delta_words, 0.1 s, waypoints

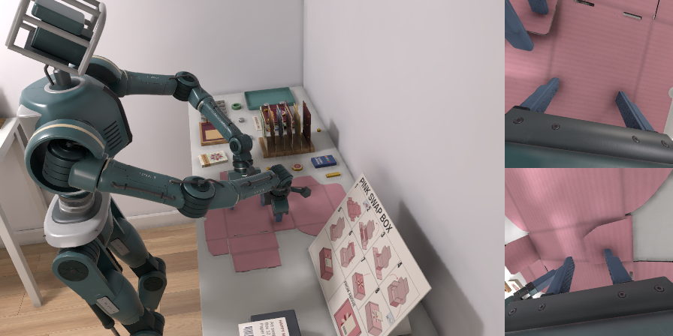R 24 991 1206, -5 92 39, 14 40 -91, 50. L -74 1010 1270, 4 94 -35, -99 0 -13, 95. Base. Camera 1027, -3 56 83, 100 6 0

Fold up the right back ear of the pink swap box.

R right 3 up 23 near 15 tipnear 6 cw 1 tipright 1 open 10 L left 2 down 12 tipaway 0 open 1 B500500500
